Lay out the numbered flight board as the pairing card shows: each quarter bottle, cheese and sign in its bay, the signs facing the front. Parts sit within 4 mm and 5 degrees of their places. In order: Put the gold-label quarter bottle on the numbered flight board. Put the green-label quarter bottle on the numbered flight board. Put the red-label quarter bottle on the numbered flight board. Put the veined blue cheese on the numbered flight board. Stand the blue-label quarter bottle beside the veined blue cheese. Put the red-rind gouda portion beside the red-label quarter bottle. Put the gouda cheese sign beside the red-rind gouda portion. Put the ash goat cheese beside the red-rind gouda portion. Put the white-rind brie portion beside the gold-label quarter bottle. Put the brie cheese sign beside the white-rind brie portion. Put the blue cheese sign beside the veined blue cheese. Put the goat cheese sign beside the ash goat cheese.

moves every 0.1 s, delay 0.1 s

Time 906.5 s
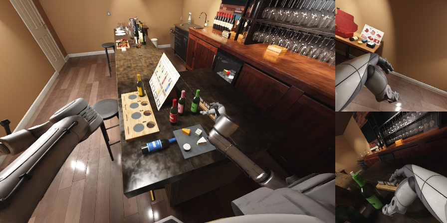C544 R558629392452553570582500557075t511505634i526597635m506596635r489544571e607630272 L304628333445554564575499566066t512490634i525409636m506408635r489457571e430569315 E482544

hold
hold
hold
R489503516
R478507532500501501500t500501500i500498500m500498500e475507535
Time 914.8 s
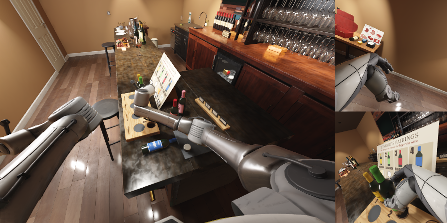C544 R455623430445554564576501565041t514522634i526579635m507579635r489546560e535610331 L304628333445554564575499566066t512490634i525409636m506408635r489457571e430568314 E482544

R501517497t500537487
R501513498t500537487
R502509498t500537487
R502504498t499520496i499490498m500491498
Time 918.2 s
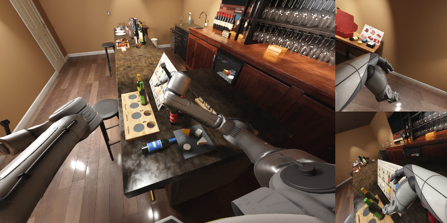C544 R494588402431555546556501583075t511505634i526597636m507597635r489543571e585609326 L304628333445554564575499566066t512490634i525409636m506408635r489457571e430569314 E482544

R550504474500486500500e567492464
R549508474500486499500e566489458
R546516475501487500500e560489452
R542525477501488500500e552491449
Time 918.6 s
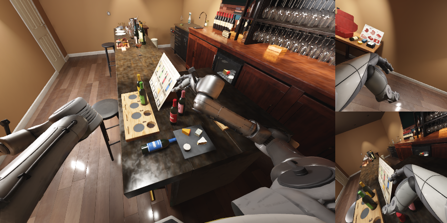C544 R513590392423556532538500592075t511505634i526597636m507597635r489543571e612605308 L304628333445554564575499566066t512490634i525409636m506408635r489457571e430569314 E482544

R535536481500490500500
R527544485500492500500
R518550490500495500500
R511553493500497500500
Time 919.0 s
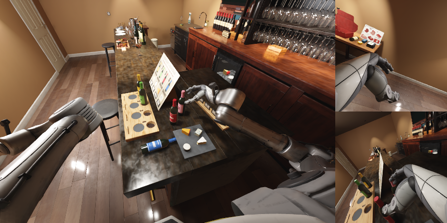C544 R527606385420555522526500597075t511505634i526597636m507597635r489543571e624606290 L304628333445554564575499566066t512490634i525409636m506408635r489457571e429569315 E482544

R508554494500498499500
R507551494500498499500e496516480
R505533495
hold
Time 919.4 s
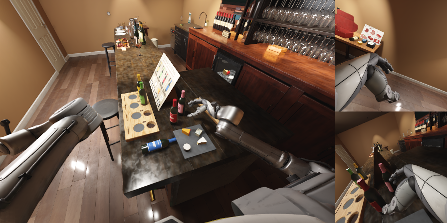C544 R530627383419556519522500597075t511505634i526597636m507597635r489543571e623613281 L304628333445554564575499566066t512490634i525409636m506408635r489457571e430569314 E482544

hold
hold
hold
R499499499
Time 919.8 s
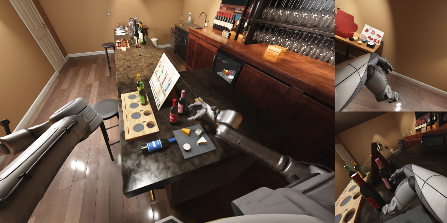C544 R531629383419556519522500597075t511505634i526597636m507597635r489543571e623613281 L304628333445554564575499566066t512490634i525409636m506408635r489457571e430569315 E482544

R488501501
R467504506
R454506509500499500500t501503500i500498500m500496500
R454505509t501505500i500494500m500495500
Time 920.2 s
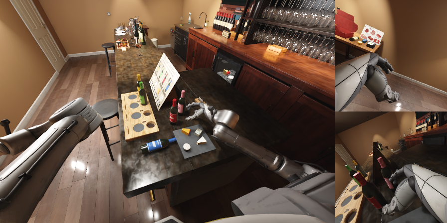C544 R522630385419556519522500597075t511505634i526597636m507597635r489543571e613619286 L304627333445554564575499566066t512490634i525409636m506408635r489457571e429569315 E482544

R463504506500500500500i500491500m500495500
R474502504t501504500i500496500m500495500
R485501501t501504500i500496500m500495500
Rt501504500
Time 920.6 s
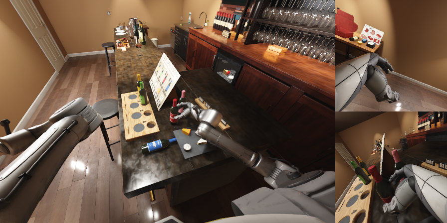C544 R509632387419556518522500598063t512511634i526589636m507590636r489543571e604625291 L304628333445554564575499566066t512490634i525409636m506408635r489457571e430569314 E482544

R499500499t500507500i499496500m500497500
Rt500501500i500499500m500499500
Rt500502500i500497500m500497500
Rt501504500i500495500m500495500
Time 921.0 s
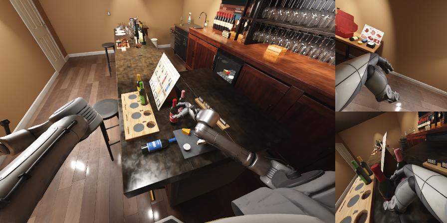C544 R508632388419556518522500598053t513516634i526585636m507585636r489543571e603626291 L304628333445554564575499566066t512490634i525409636m506408635r489457571e430569314 E482544

Ri500495500m500495500
Rt501504500i500494500m500495500
Rt501504500i500494500m500499500
Ri500497500
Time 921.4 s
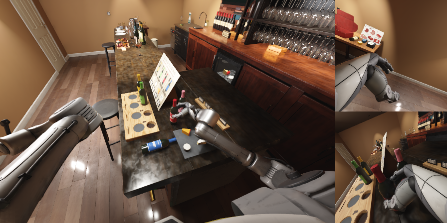C544 R508632388419556518522500598044t514521634i526580636m507581636r489543571e603626291 L304628333445554564575499566066t512490634i525409636m506408635r489457571e430569314 E482544

Rt501513498i499494499m500493498r500500499
Rt502527494i498487497m499486496r500500497
Rt504537488i498480494m499480493
Rt503536488r500500497
R500495498t504538487i498479494m499480493r500500497
R500490498t504538487m499480494r500500497e503494507
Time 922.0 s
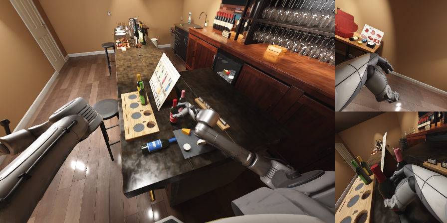C544 R508632388419556518522500598041t514522634i526578635m507580635r489543567e604626291 L304628333445554564575499566066t512490634i525409636m506408635r489457571e430569314 E482544

R500480499t504538487i498480495r500500497
R500471499t504538487r500501497
R499471498t504538487r500501497
R500483498t503538487
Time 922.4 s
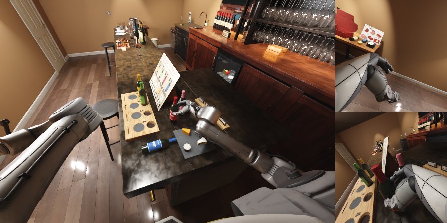C544 R508623387419556518522500598041t514522634i526578635m506579635r489544563e606622295 L304628333445554564575499566066t512490634i525409636m506408635r489457571e430569314 E482544

Rt503538487r500501498
Rt503538487
Rt503538487r500501499
Rt503538487r500502499
R499498498t503538487
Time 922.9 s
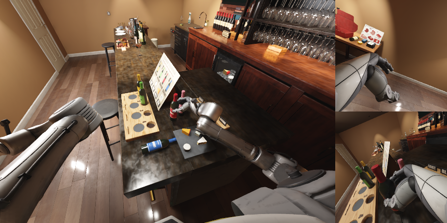C544 R508622388419556518522500598041t514522634i526578635m506579635r489547560e606621295 L304628333445554564575499566066t512490634i525409636m506408635r489457571e430569314 E482544

R498499498t503538487
R498499498t503538487
Rt503538487
Rt503538487
Rt503538487
R496498499t503538487
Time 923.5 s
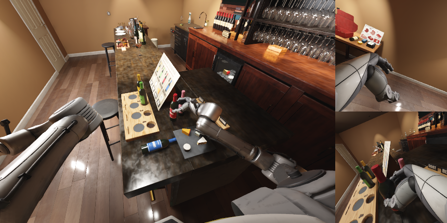C544 R508622387419556518522500598041t514522634i526578635m506579635r489547560e606622295 L304628333445554564575499566066t512490634i525409636m506408635r489457571e430569314 E482544

R478497506500503500500t503538487i497480495
R458497514500507499500t503538487
R445497518499509499500t503538487e435519529
R442497518499509499500t503538487e433513529
